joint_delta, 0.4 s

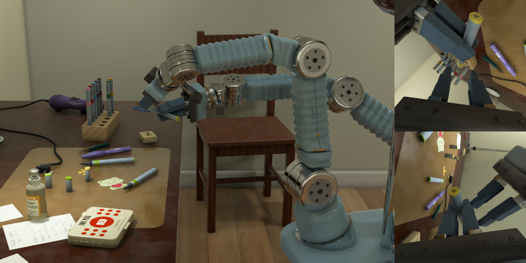R joints -62 67 20 48 47 24 0, 233 567 119, -20 96 -18, -32 11 94, 14. L joints 91 -21 1 97 56 74 -50, 241 603 159, 79 21 -58, -54 69 -48, 34. Torso joints 255. Camera -1251 887 555, 92 -26 -31, -27 -96 0

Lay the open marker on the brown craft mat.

R500500500500500500500486 L488504520529506459486500
